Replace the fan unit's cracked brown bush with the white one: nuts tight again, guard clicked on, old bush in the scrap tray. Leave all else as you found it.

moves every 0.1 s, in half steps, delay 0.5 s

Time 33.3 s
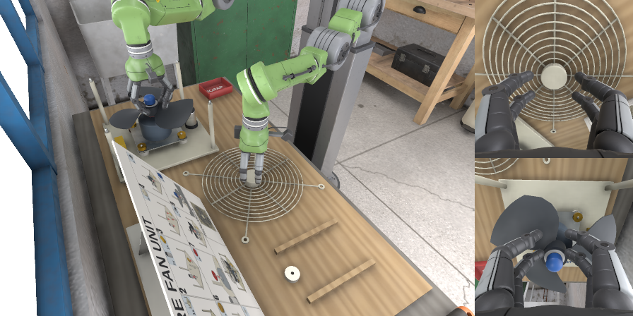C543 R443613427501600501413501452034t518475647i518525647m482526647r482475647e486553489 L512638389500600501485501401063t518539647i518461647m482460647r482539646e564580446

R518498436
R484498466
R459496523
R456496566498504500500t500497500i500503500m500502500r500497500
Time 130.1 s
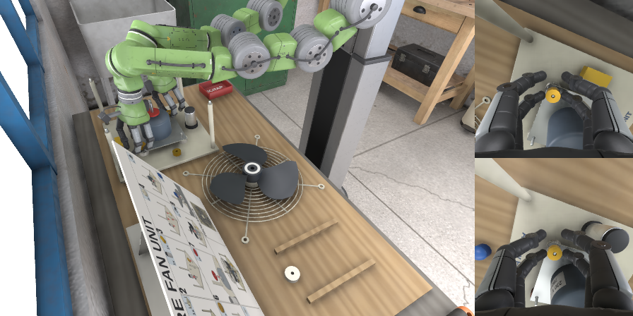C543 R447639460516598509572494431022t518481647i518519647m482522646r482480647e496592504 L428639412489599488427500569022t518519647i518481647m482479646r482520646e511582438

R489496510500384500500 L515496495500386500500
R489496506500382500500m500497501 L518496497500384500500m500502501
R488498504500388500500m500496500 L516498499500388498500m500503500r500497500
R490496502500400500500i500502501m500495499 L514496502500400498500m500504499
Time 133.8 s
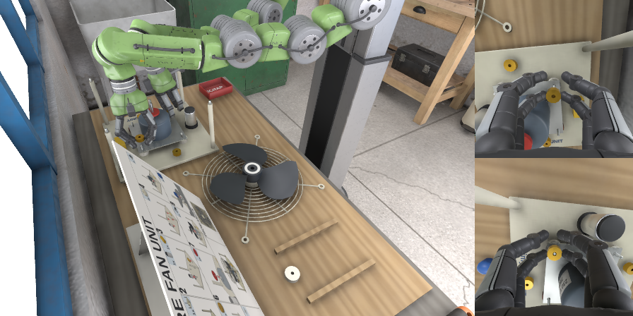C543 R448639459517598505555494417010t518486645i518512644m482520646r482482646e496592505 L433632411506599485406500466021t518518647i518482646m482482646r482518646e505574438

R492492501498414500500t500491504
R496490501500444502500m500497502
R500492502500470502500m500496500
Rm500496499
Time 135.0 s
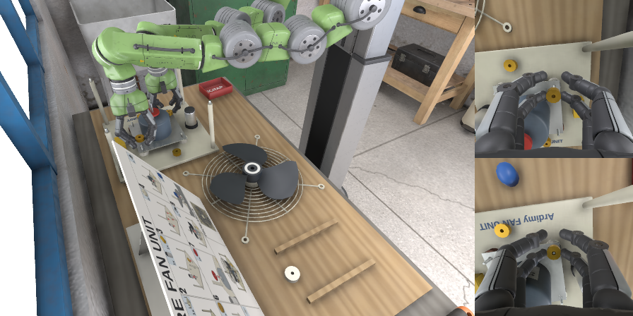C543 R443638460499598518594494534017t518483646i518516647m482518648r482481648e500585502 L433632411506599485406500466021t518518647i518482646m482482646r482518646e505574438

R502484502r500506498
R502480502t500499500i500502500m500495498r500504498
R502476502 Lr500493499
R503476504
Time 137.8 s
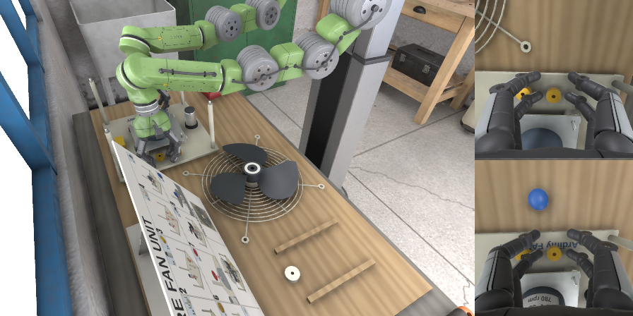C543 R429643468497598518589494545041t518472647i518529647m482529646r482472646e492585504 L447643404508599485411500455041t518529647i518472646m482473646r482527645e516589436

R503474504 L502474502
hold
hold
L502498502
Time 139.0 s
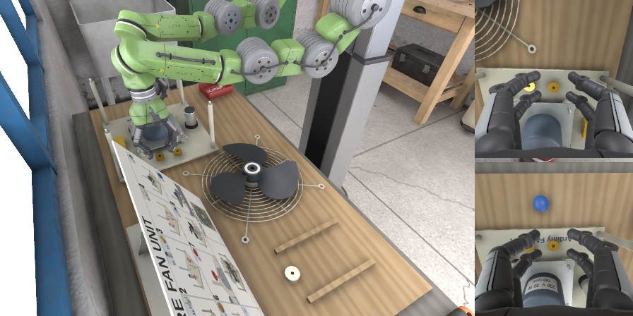C543 R429632468497598518589494545041t518472647i518529647m482530647r482471647e492579504 L447633403508599485411500455042t518529647i518471646m482471647r482529647e516584436

R502454502e496454499 L502452502e496452499
R502454502e496454499 L502454502e498454498
R503460504e496458499 L504458501e498458498
R503468504e496464499 L504468501e498464498
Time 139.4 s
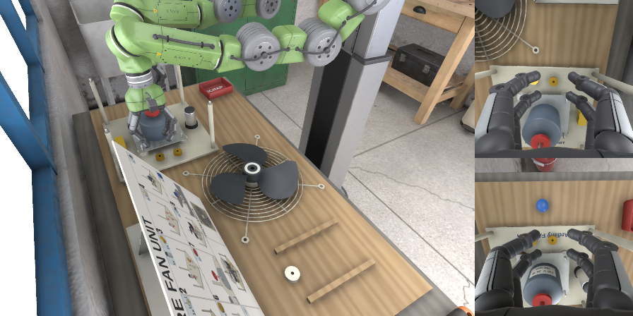C543 R429621468497598518589494545041t518472647i518529647m482530647r482471647e492569504 L447622404508599485411500455042t518529647i518471646m482471647r482529647e515575436

hold
hold
hold
L500496502
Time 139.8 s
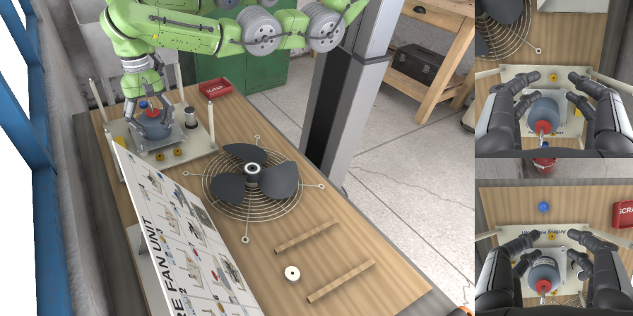C543 R429612468497598518589494545041t518472647i518529647m482530647r482471647e492560504 L447613404508599485411500455042t518529647i518471646m482471647r482529647e515565436

hold
B500500501
B500499511
B500496528
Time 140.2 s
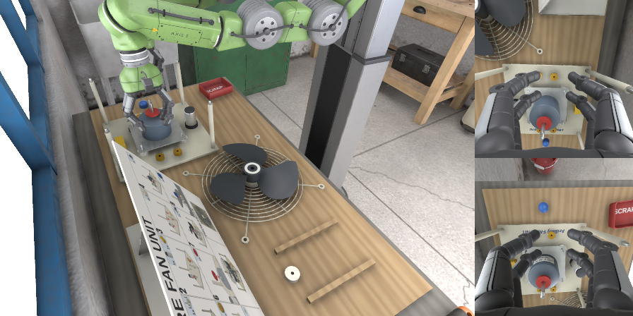C543 R429610468497598518589494545041t518472647i518529647m482530647r482471647e492555504 L447610404508599485411500455042t518529647i518471646m482471647r482529647e516560435

B501494543
B501494545
B500496534
hold
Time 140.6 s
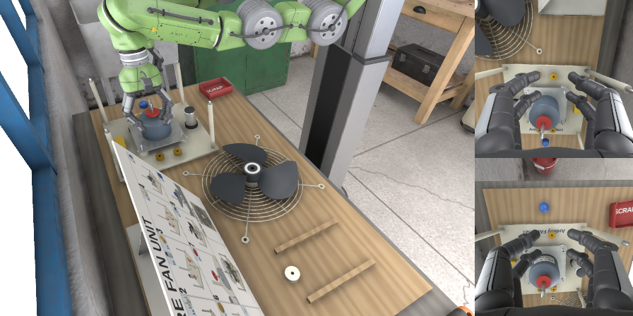C543 R429609468497598518589494545041t518472647i518529647m482530647r482471647e492555504 L447610403508599485411500455042t518529647i518471646m482471647r482529647e516560435

hold
hold
hold
hold
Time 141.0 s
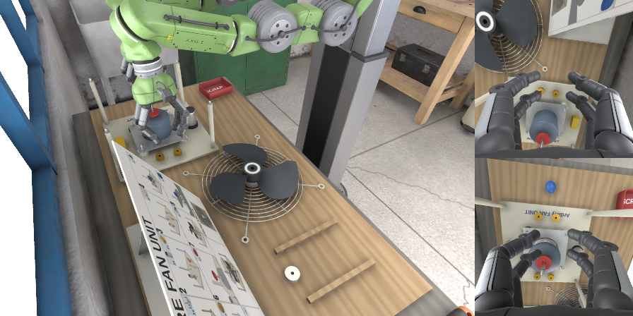C543 R434609452495598518583494555041t518472647i518529647m482530647r482471647e492555497 L459610390509599486417500445042t518529647i518471646m482471647r482529647e523560431

hold
hold
hold
hold
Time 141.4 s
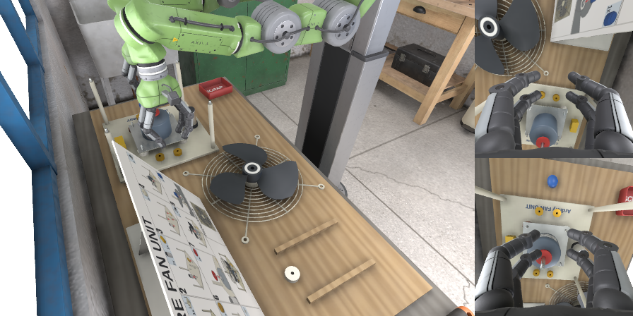C543 R435609450495598518582494556041t518472647i518529647m482530647r482471647e492555495 L461610389509599487417500444042t518529647i518471646m482471647r482529647e525560429

R492508515496516503500t500499500i500501500r500499500 L500490510500494502500t500503500i500496500m500497500r500503500
R483518529492532503500 L495484519500486502500t500509500i500491500m500491500r500509500
R473528543491548506500t500499500 L486486535499472506500t500514500i500486500m500486500r500514500
R466532550489556506500t500499500 L478494550499460508500t500517500i500483500m500483500r500517500
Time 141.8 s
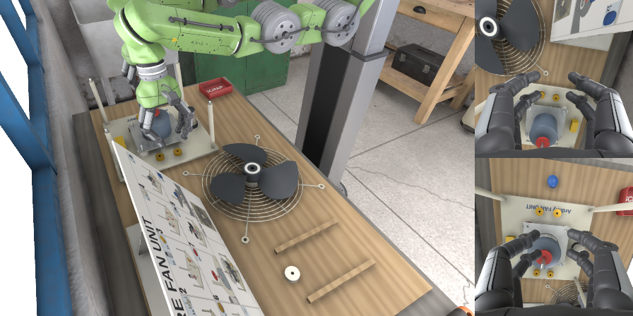C543 R435609450495598518583494556041t518472647i518529647m482530647r482471647e492555495 L461610389510599487417500444042t518529647i518471646m482471647r482529647e525560430

R465536555489562506500 L474498563502448510500t500517500i500482500m500481500r500519500
R464534553488562504500 L471498568502442510500t500517500i500481500m500481500r500519500
R466536552490562502500 L469498570502438510500i500487500
R464534553490562502500 L469498570502438510500
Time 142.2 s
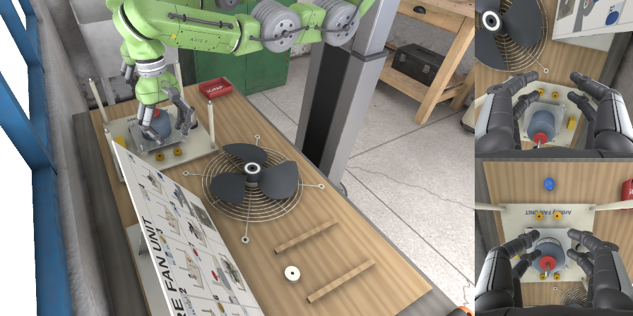C543 R432612454496599515590497543043t518471647i518529647m482530647r482470647e491558497 L460608391509599487421499438052t518535647i518466647m482466647r482534647e524560430

R464534553490562502500 L470498572504438510500
R466532550490560502500 L470498572504438510500
R472526541492552501500 L469498570505438507500
R481520532494538501500 L471498570505438507500
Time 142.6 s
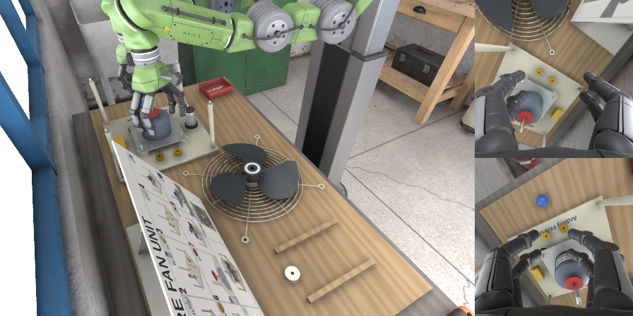C543 R424620464498600509600502500044t518470647i518530647m482529647r482470647e488567504 L453608404507599491450495413096t518556647i518444647m482444647r482556647e522562434

R490510516498520500500 L474498563505442507500
R501502506500508500500 L477502559505448505500
L482518548505456503500
L488536535503468504500
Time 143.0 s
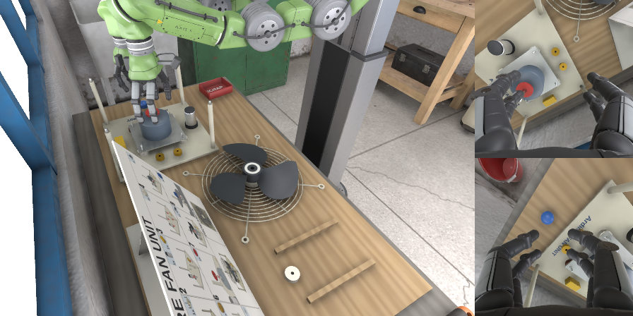C543 R417626473500600503592501461044t518470647i518530647m482529647r482470647e484572511 L447608417504600494488494401103t518559647i518440647m482440647r482560647e518564440

L495550519503482504500
L499554506
L502536500500498502500
L504512499
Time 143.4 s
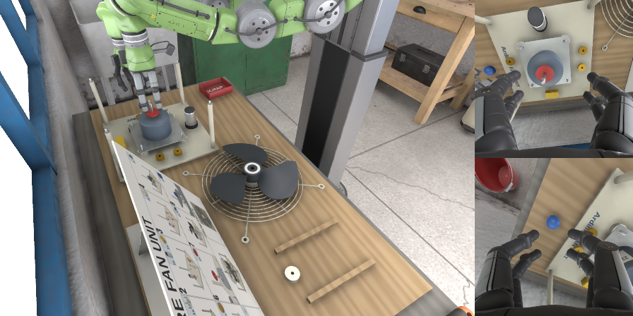C543 R414629477500600501583500445044t518470647i518530647m482529647r482470647e482574514 L440608431501600498530498405103t518559647i518440647m482440647r482560647e514564445

hold
hold
hold
hold
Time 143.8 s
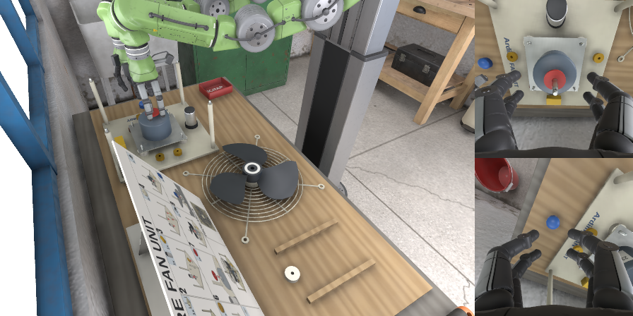C543 R414629477500600501583500445044t518470647i518530647m482529647r482470647e483574514 L438619436500600500544500410103t518559647i518440647m482440647r482560647e514568447

hold
R504498497 L504498497
hold
R504498499
hold
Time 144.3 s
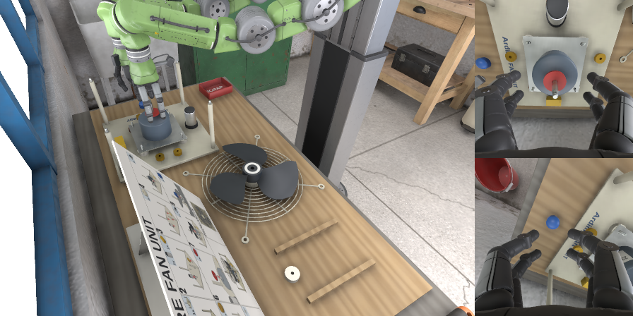C543 R414629477500600501583500445044t518470647i518530647m482529647r482470647e483574514 L438620436499600500545500411103t518560647i518440647m482440647r482560647e514569447

hold
L506528499
L506556499
L508560501
L504542499t500496500i500502500m500502500r500498500
L506526501500500500500t500490500i500508500m500507500r500492500
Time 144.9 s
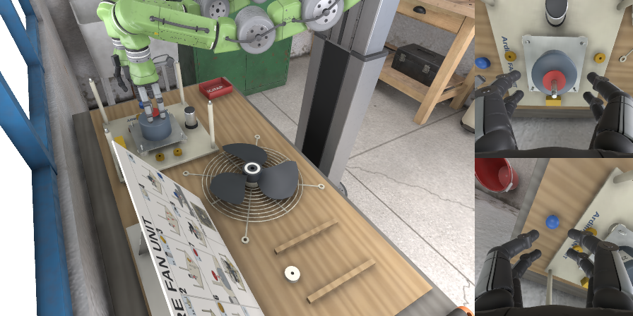C543 R414629477500600501583500445044t518470647i518530647m482529647r482470647e483574513 L438620436499600500545500411103t518560647i518440647m482440647r482560647e514568447

L504508501t500488500i500511500m500511500r500489500
Li500511500m500511500r500489500
L504498499t500495500i500504500m500510500r500490500
Lt500508500i500499500m500499500r500501500
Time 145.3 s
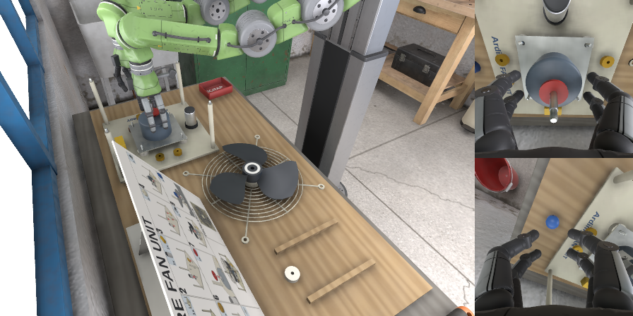C543 R414629477500600501583500445044t518470647i518530647m482529647r482470647e483574513 L438630436500600500545500411103t518559647i518440647m482440647r482560647e515571447

Lt500490500i500525498m500524498r500476498
Lt500470496i500550488m500549488r500451488
Lt500455489i500565473m500565474r500435474
Lr500435473
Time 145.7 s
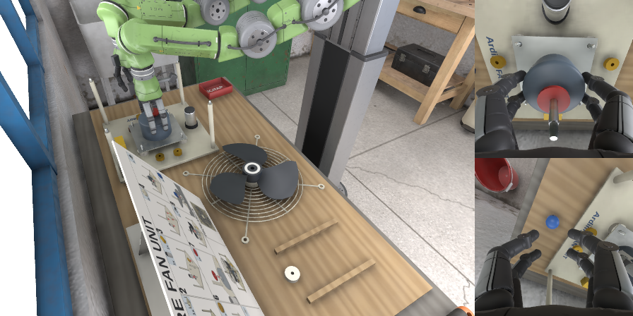C543 R414629477500600501583500445044t518470647i518530647m482529647r482470647e483574513 L438632436500600500545500411083t518549647i518450647m482449647r482551647e515572447

L506494497t499460491i500560476m500560477r500437476
L506492499t499464493i500556480m500556481r500442480
L504488499t499468494i500551484m500551484r500447484
L504482499t499471496i500548486m500548487r500450487
L504476499t499473496i500546488m500546488r500452488
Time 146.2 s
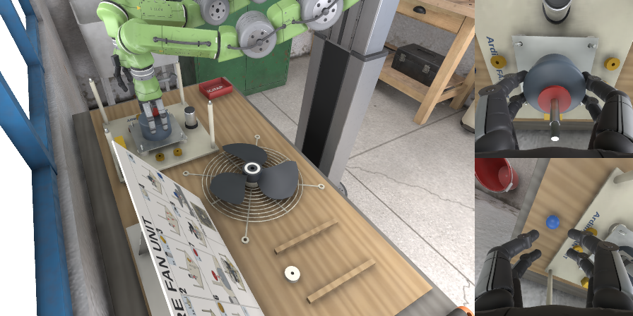C543 R414629477500600501583500445044t518470647i518530647m482529647r482470647e483574513 L438633436500600500545500410077t519548647i518454647m482454647r482548647e515572447

L504470499t499474497i500544489m500544489r500454489
L504464499
L504464501t499475497m500543490
L504456499t499474496m500544489r500453488
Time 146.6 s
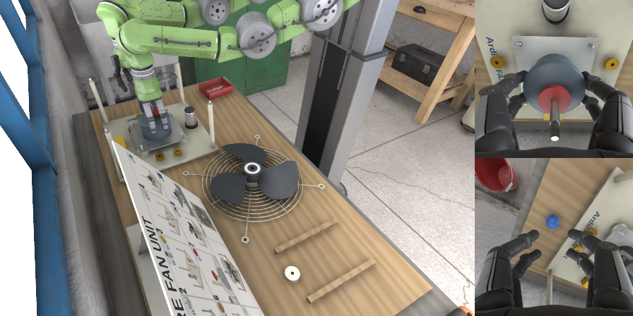C543 R414630477500600501583500445044t518470647i518530647m482529647r482470647e483574513 L438633436500600500545500410077t519547647i518454647m482454647r482548647e515572447

L504456499t499473496i500545488m500545489r500452488
L504462499
L505476503
L504484501
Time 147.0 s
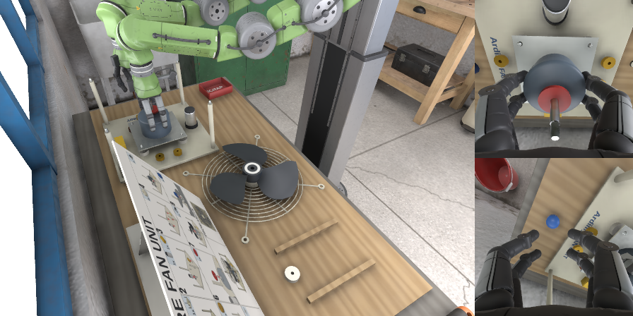C543 R414630477500600501583500445044t518470647i518530647m482529647r482470647e483574513 L438630436500600500545500410078t519548647i518454647m482454647r482548647e516572447

hold
hold
R507496479494500503500 L508478497
R508494452487500508500 L510470488
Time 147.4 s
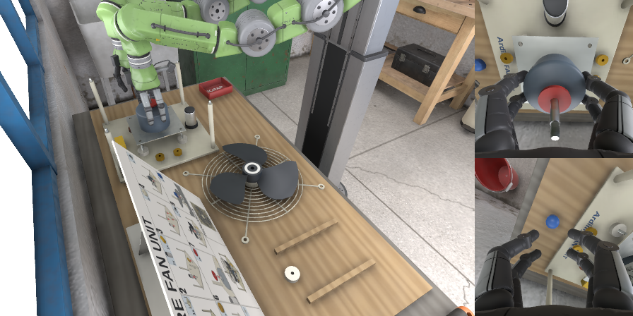C543 R414630477500600501583500445044t518470647i518530647m482529647r482470647e483574513 L438624435500600500545500411078t519548647i518454647m482454647r482548647e515570447

R508492428484498513500 L519470466
R510494415480498514500 L529478442
R508494405478500514500 L539482416
R508494405476500516500 L543482404
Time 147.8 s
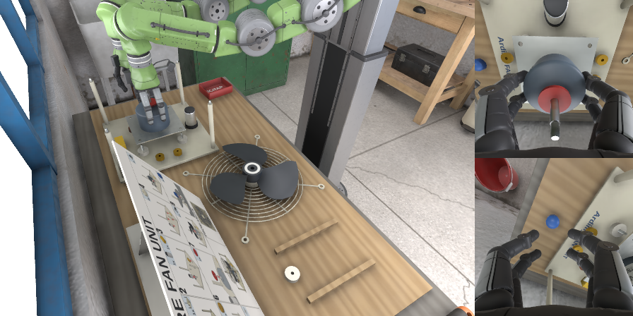C543 R414630477500600501583500445044t518470647i518530647m482529647r482470647e483574513 L438623435500600500545500411078t519548647i518454647m482454647r482548647e515570447

R507492412478500516500 L540482412
R508494426482500513500 L530482436
R506496448485500509500 L519484468
R505504471489500506500 L509486492
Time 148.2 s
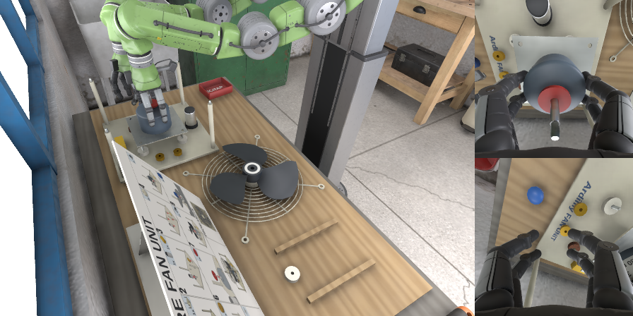C543 R415629463493599490584500446044t518470647i518530647m482529647r482470647e485576510 L441620429500600500545500411078t519548647i518454647m482454647r482548647e516571444

R502516489 L503488506
R504528499
R505520503
hold
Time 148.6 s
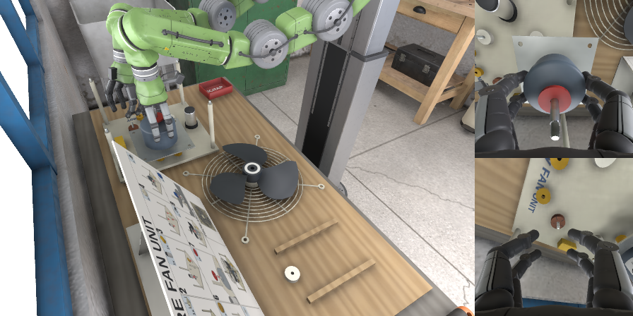C543 R415628442483595475584501446044t518470647i518530647m482529647r482470647e488577505 L448619410500600500545501411078t519548647i518454647m482454647r482549647e520572436

hold
hold
Li501545488m501545489r501452488
Li501545488m501545489r501452488
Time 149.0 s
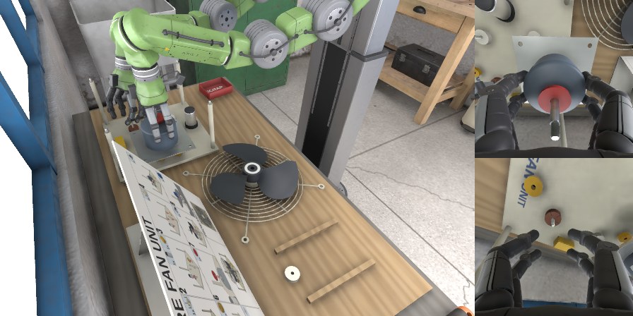C543 R415633439482594472584500445044t518470647i518530647m482529647r482470647e489578504 L448619410500600500545500411078t519548647i518454647m482454647r482549647e521572435

R503496506 L503488506i501545488m501545489r501452488
L503486506i501545488m501545489r501452488
Li501545488m501545489r501452488
R505496505 Li501545488m501545489r501452488
Li501545488m501545489r501452488
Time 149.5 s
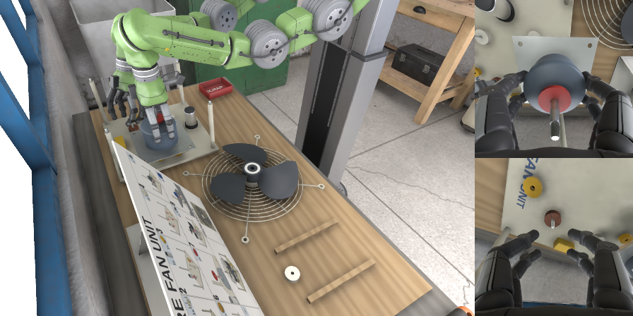C543 R415633439482594472584500445044t518470647i518530647m482529647r482470647e489578504 L448619410500600500545500411078t519548647i518454647m482454647r482549647e521572435

Li502545488m502545489r502452488
R505508503 Li502545488m502545489r502452488
R505530503 Li502545488m502545489r502452488
R505542503 Li502545488m502545489r502452488
